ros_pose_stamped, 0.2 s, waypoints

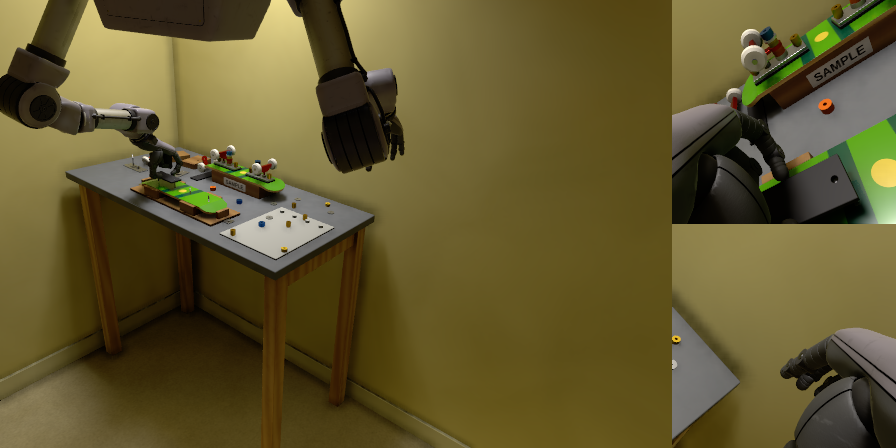R 306 -329 1006, 0 0 -100, 100 0 0, 96, tips 15 -12 123, 26 105 124, 5 106 125, -16 106 122, -40 102 103. L 284 310 839, 0 -2 -100, -99 12 0, 18, tips 15 -23 108, 23 -68 109, 5 -44 64, -12 -42 57, -28 -40 52. Base. Camera -792 -594 1348, 86 28 -43, 34 -94 8
right_pose: {position: {x: 0.3064, y: -0.3295, z: 1.0059}, orientation: {x: 0.707, y: 0.707, z: 0.000, w: 0.000}}
right_gripper: {position: 0.0960}
right_thumb: {thumb_x: 0.0150, thumb_y: -0.0120, thumb_z: 0.1231}
right_index: {index_x: 0.0259, index_y: 0.1054, index_z: 0.1244}
right_middle: {middle_x: 0.0050, middle_y: 0.1063, middle_z: 0.1253}
right_ring: {ring_x: -0.0161, ring_y: 0.1062, ring_z: 0.1217}
right_little: {little_x: -0.0397, little_y: 0.1020, little_z: 0.1032}
left_pose: {position: {x: 0.2836, y: 0.3096, z: 0.8388}, orientation: {x: 0.664, y: -0.748, z: 0.007, w: 0.007}}
left_gripper: {position: 0.0180}
left_thumb: {thumb_x: 0.0154, thumb_y: -0.0231, thumb_z: 0.1085}
left_index: {index_x: 0.0228, index_y: -0.0679, index_z: 0.1094}
left_middle: {middle_x: 0.0050, middle_y: -0.0445, middle_z: 0.0640}
left_ring: {ring_x: -0.0117, ring_y: -0.0425, ring_z: 0.0572}
left_little: {little_x: -0.0276, little_y: -0.0397, little_z: 0.0522}
base: {forward: 0.0000, left: 0.0000, turn_left: 0.000}

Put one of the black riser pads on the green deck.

right_pose: {position: {x: 0.3064, y: -0.3293, z: 1.0059}, orientation: {x: 0.707, y: 0.707, z: 0.000, w: 0.000}}
left_pose: {position: {x: 0.2837, y: 0.3098, z: 0.8347}, orientation: {x: 0.664, y: -0.748, z: 0.007, w: 0.007}}
left_gripper: {position: 0.0030}
left_thumb: {thumb_x: 0.0161, thumb_y: -0.0269, thumb_z: 0.1070}
left_index: {index_x: 0.0228, index_y: -0.0633, index_z: 0.1075}
left_middle: {middle_x: 0.0050, middle_y: -0.0446, middle_z: 0.0640}
left_ring: {ring_x: -0.0115, ring_y: -0.0428, ring_z: 0.0567}
left_little: {little_x: -0.0272, little_y: -0.0389, little_z: 0.0528}
base: {forward: -0.0001, left: 0.0000, turn_left: 0.000}
